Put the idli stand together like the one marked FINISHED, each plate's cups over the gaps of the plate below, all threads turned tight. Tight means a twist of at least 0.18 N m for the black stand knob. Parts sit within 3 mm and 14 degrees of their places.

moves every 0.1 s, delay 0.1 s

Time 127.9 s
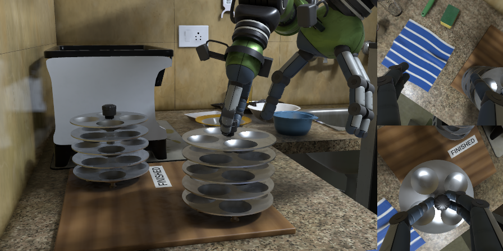C513 R518540434482596523526482595020t500482644i512518645m488520646e568486517 L541528388475594477434501575120t500569645i512432647m488432647e617499454

R503501501t500509497i500491497m500490497
R503499500t500503499i500497499m500497499
R503498500500500499500t500499500i500501500m500501500
R502497501500496499500t500498500i500502500m500502500
R503497502500475499500t500497500i500503500m500503500
R503498503500452500500t500496500i500504500m500504500
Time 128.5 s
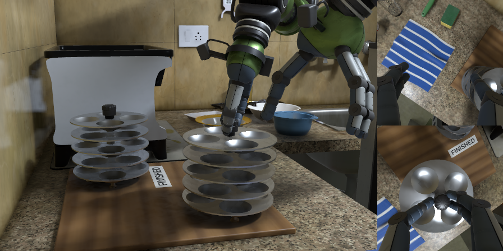C513 R519539434482596523524482595024t500480644i512520646m488522647e568485517 L541528388475594477434501575120t500569645i512432647m488432647e617499454

R504498504500434500500t500490501i500509500m500508500
R503498504500425500500i500509500m500506500
R502498504499422500500i500506501
R501498503499420500500
R500498502498420499500
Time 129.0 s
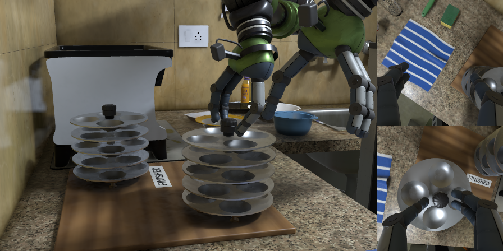C513 R520539435470595502439480577043t500470645i512530646m488529647e567488523 L541528388475594477434501575120t500569645i512432647m488432647e617499454

R500498502499419499500
R500498503499420499500
R500498503499424499500
R501498503500444498500
hold
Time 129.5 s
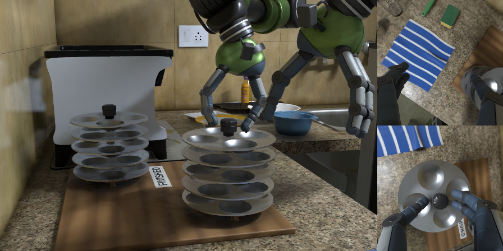C513 R519539435485595474403480483043t500469645i512530647m488530647e559484519 L541528388475594477434501575120t500569645i512432647m488432647e617499454

hold
hold
hold
hold
R501500501t500504500i500495500m500496500
R501501501t500511500i500488500m500488500
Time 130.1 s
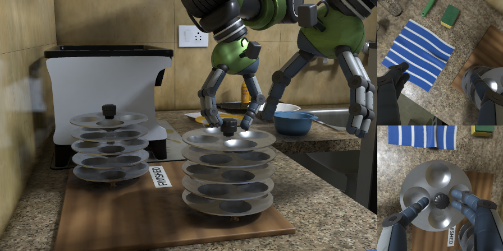C513 R519538435491596472408482465043t500469645i512530647m488530647e557482516 L541528388475594477434501575120t500569645i512432647m488432647e617499454

R501502501t500511500i500488500m500488500
Rt500501500i500498500m500499500
Rt500505498i500496498m500496498
Rt500509496i500493497m500492497
Rt500514495i500489496m500488496
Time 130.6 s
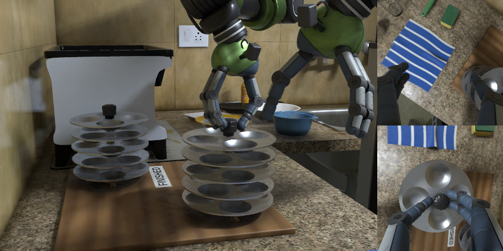C513 R519539435491596472408482466027t500478645i512521647m488522647e557482516 L541528388475594477434501575120t500569645i512432647m488432647e617499454

R501500502t500512496i500490497
R501502502t500512496i500490497m500488496
R502504503500504500500i500490497
R503505502500524500500m500487496
R503504501500548500500
R504504500500566500500
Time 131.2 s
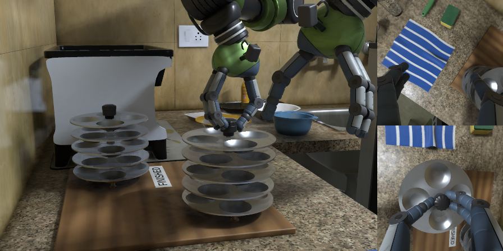C513 R519540435489596473406481472020t500482643i512518645m488521646e557482517 L541528388475594477434501575120t500569645i512432647m488432647e617499454

R503504499499575499500
R503504499499579499500
R502504499499581499500
R501504499499581499500
R501504499498581500500
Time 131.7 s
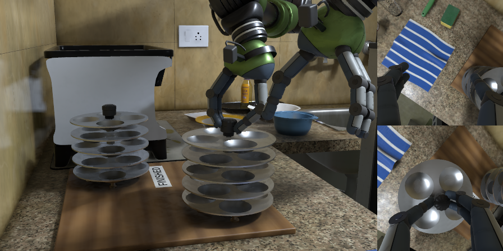C513 R519540434471595495424480561020t500482643i512518645m488520646e565488523 L541528388475594477434501575120t500569645i512432647m488432647e617499454

R501504500498581500500
R500504500498576500500
R500504500498556501500
R501504500498532501500
hold
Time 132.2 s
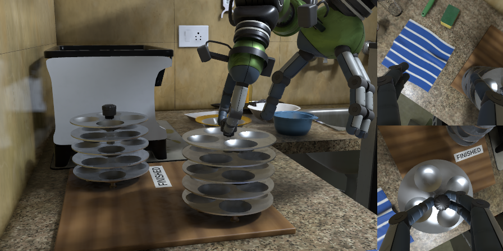C513 R518540434480596522514480597020t500482643i512518645m488520646e567486518 L541528388475594477434501575120t500569645i512432647m488432647e617499454

hold
hold
R503504502500501500500
hold
hold
R503501501t500508498i500492498m500490498
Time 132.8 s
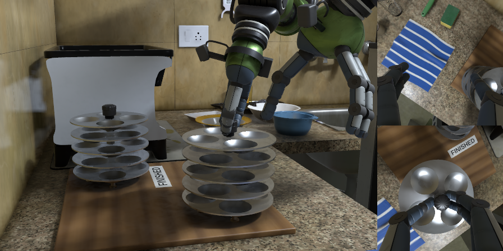C513 R518540434482596523526482595020t500482643i512518645m488520646e568485517 L541528388475594477434501575120t500569645i512432647m488432647e617499454

R503499500t500503499i500497499m500497499
R503498500t500499500i500501500m500501500
R502497500500496500500t500498500i500502500m500502500
R503497502500476500500t500497500i500503500m500503500
R503498503500452500500t500496500i500504500m500504500
R504498504500434500500t500492501i500509500m500507500
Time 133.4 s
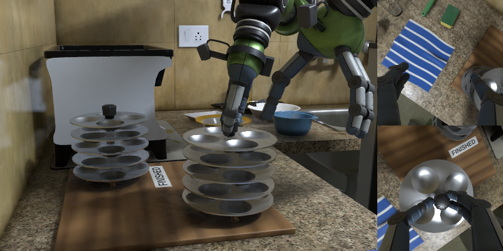C513 R519539434481595523519481596025t500480644i512521646m488523646e568486517 L541528388475594477434501575120t500569645i512432647m488432647e617499454

R503498504499425500500t500492501i500509500
R502498504499422499500t500493501i500506500
R501498503499420499500
R500498502499420499500i500500501
R500498502499420499500
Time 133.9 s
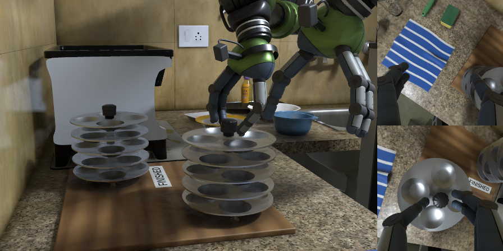C513 R520539435470596499431480570043t500470645i512530646m488530646e566488524 L541528388475594477434501575120t500569645i512432647m488432647e617499454

R500498503499420499500
R500498503499424498500
R501498503499444498500
R501498503500468498500
hold
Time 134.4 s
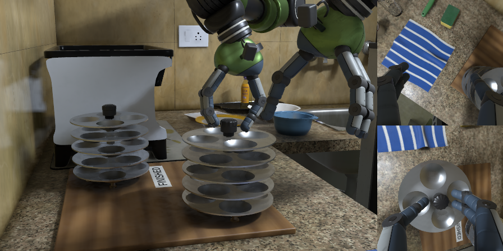C513 R519539435487595473405481477043t500470645i512530647m488530646e558483518 L541528388475594477434501575120t500569645i512432647m488432647e617499454

hold
hold
hold
R501500501t500503501i500495500m500497501
R501502501t500511501i500487500m500489501
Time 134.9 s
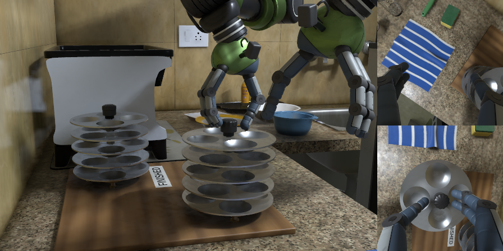C513 R519539435491596472408482465043t500470645i512530647m488530646e557482516 L541528388475594477434501575120t500569645i512432647m488432647e617499454

Rt500511500m500489500
Rt500503499i500498499m500498499
Rt500506498i500495498m500495498
Rt500510496i500491497m500491497
R501500501t500516494i500486496m500486496
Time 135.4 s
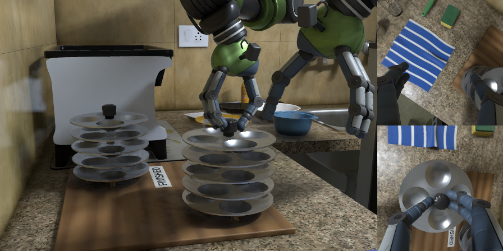C513 R519539435491596472408482465024t500480645i512520646m488522646e557482516 L541528388475594477434501575120t500569645i512432647m488432647e617499454

hold
R502502502
R503505503500504500500
R503505502500524500500
R503505501500548500500
R504504500500566500500
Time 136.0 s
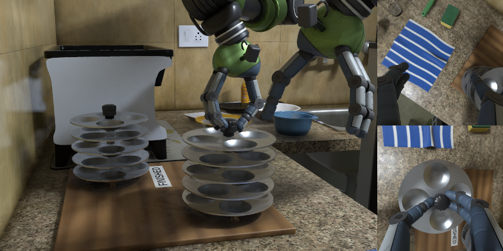C513 R519540435487596473404481477020t500482644i512518646m488520646e557482517 L541528388475594477434501575120t500569645i512432647m488432647e617499454

R503504499500576500500
R503504499499579499500
R502504499499580499500
R501504499498581499500
R501504499498581499500
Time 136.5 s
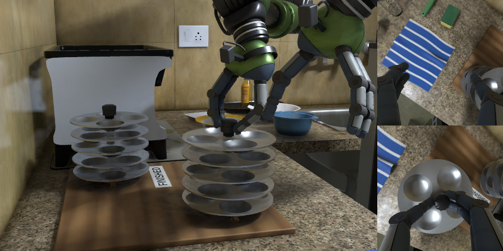C513 R519540434470595498431480569020t500482643i512518646m488520646e565488523 L541528388475594477434501575120t500569645i512432647m488432647e617499454

R500504500498581500500
R500504500498576500500
R500504500498556501500
R501504500498533501500
hold
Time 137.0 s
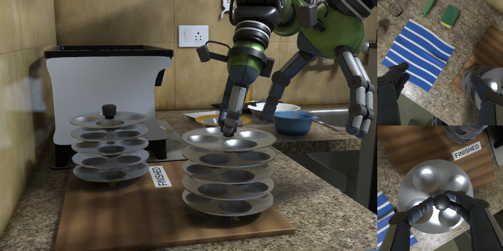C513 R518540434481596523518481596020t500482643i512518646m488520646e567486518 L541528388475594477434501575120t500569645i512432647m488432647e617499454

hold
Rt500512496
hold
Rt500509497i500491497m500491497
R503501501t500503499i500497499m500497499
R503499500t500499500i500501500m500501500
R502498500t500498500i500502500m500502500
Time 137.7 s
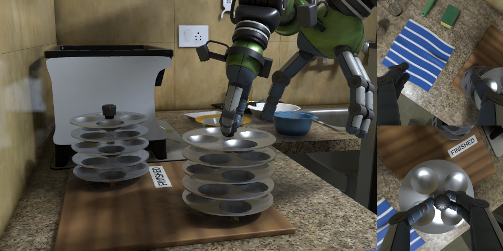C513 R519540434482596523526482595021t500482643i512519646m488520646e568485517 L541528388475594477434501575120t500569645i512432647m488432647e617499454

R502497500500496499500t500497500i500503500m500503500
R503497502500476499500t500496500i500504500m500504500
R504497503500452500500t500492501i500509500m500507500
R503498505500434500500t500492501i500509500
R502498505499425500500t500493501i500506500
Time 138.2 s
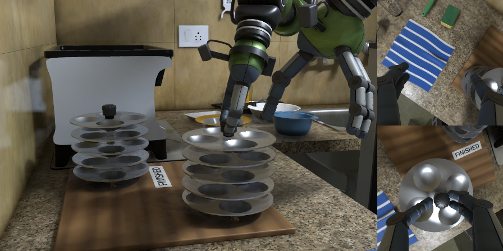C513 R519539434479596520506481598031t500477644i512525646m488525646e568487519 L541528388475594477434501575120t500569645i512432647m488432647e617499454

R501498504499421500500t500496501i500502500
R501498503499420500500
R501498502499420499500
R501498502499420499500t500499500
R500498502499420499500
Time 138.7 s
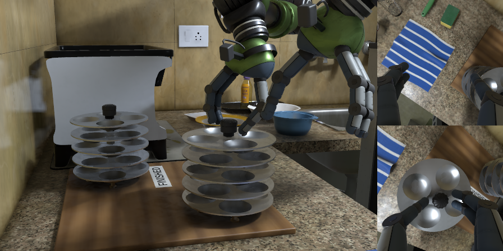C513 R519539435471595492418480553043t500470645i512530646m488530646e565488523 L541528388475594477434501575120t500569645i512432647m488432647e617499454

R500498503499424498500
R501498503500444498500
R501498503500468498500
hold
hold
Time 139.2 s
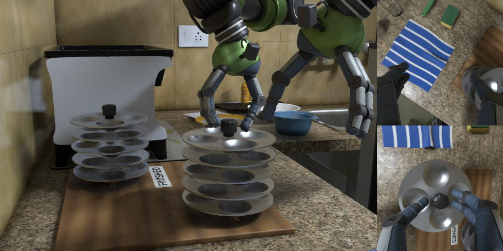C513 R519539435490596473407481469044t500469645i512530646m488530646e557482517 L541528388475594477434501575120t500569645i512432647m488432647e617499454

hold
hold
R501501501t500504500i500496500m500497500
R501502501t500511500i500488500m500489500
Rt500511500
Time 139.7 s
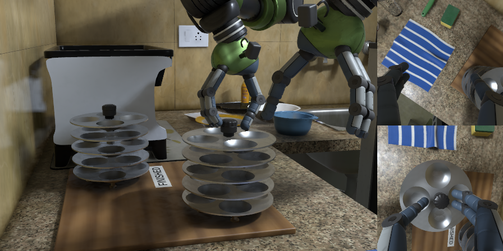C513 R519539435491596472408482465043t500469645i512530646m488529646e557482516 L541528388475594477434501575120t500569645i512432647m488432647e617499454

Ri500493500m500493500
Rt500504499i500497499
R501500501t500507497i500495498m500494498
Rt500512495i500491497m500490497
R501500501
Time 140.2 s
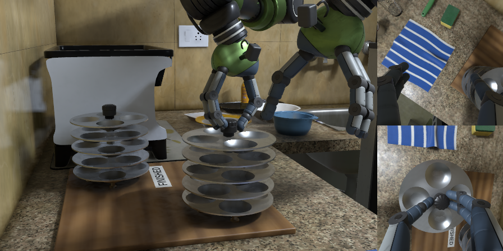C513 R519539435491596472408482466023t500480644i512519646m488521646e557482516 L541528388475594477434501575120t500569645i512432647m488432647e617499454

R501502502t500511496i500491497m500489496
R502505502500504500500t500508497i500493498m500491497
R503505502500524500500t500508498m500491498
R503505500500548500500t500509497i500492498m500490497
R503504500500566500500t500511497i500491498m500489497
R503504499500576500500t500512496i500490497m500488496
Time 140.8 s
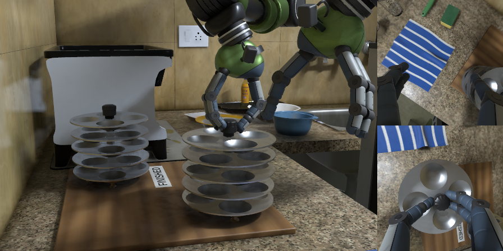C513 R520540435483596476402481494021t500481644i512519646m488520646e559484519 L541528388475594477434501575120t500569645i512432647m488432647e617499454

R502504499499579499500
R502503499499581499500
R501503499498581499500m500488496
R501504499498581500500
R500504500498580500500
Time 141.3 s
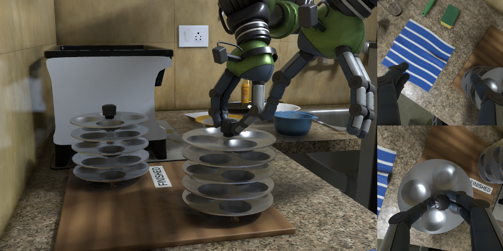C513 R519540434471596505448480583021t500482644i512519646m488520646e566488523 L541528388475594477434501575120t500569645i512432647m488432647e617499454

R500503500498576500500
R500503500498556501500
R501503500499533501500
hold
hold
